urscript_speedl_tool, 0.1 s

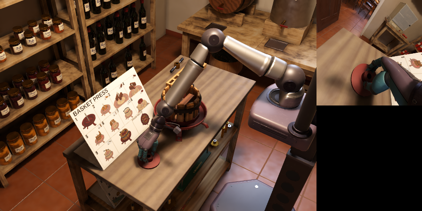R -42 1095 929, 0 100 0, -72 0 -70, 28, tips 15 27 124, 23 70 125, 6 70 125, -10 40 59, -21 39 54. Base. Camera 1119, 0 65 76, 100 0 0

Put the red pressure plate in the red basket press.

speedl(in_tool([-0.001, 0.001, -0.099, 0.00, 0.00, 0.00]), a=5)
rq_move(220)
set_thumb([0.000, 0.000, 0.000])
set_index([0.000, 0.000, 0.000])
set_middle([0.000, 0.000, 0.000])
set_ring([0.000, 0.000, 0.000])
set_little([0.000, 0.000, 0.000])
set_base([0.000, 0.000, 0.00])
